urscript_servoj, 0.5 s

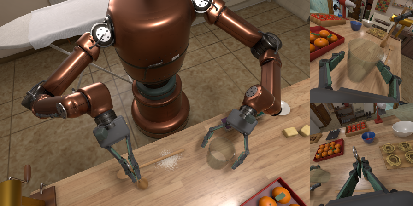R joints 51 70 -10 112 -122 77 33, 708 -300 969, 78 9 -62, 12 -99 0, 3. L joints 59 49 -45 87 -77 35 -40, 731 2 843, 41 -81 -42, -89 -46 0, 116. Torso joints 229. Camera 888 -234 1571, -55 12 -83, 36 93 -11
servoj([0.8878, 1.2239, -0.1822, 1.9546, -2.1228, 1.3498, 0.5789]) # right
rq_move(249) # right
servoj([1.0261, 0.8594, -0.7928, 1.5155, -1.3526, 0.6030, -0.7031]) # left
rq_move(41) # left
set_torso([0.229])

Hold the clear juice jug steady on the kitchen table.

servoj([1.0062, 1.2192, -0.1914, 1.9155, -2.0695, 1.4261, 0.5552]) # right
rq_move(255) # right
servoj([1.0256, 0.8581, -0.7925, 1.5134, -1.3515, 0.6036, -0.7053]) # left
rq_move(107) # left
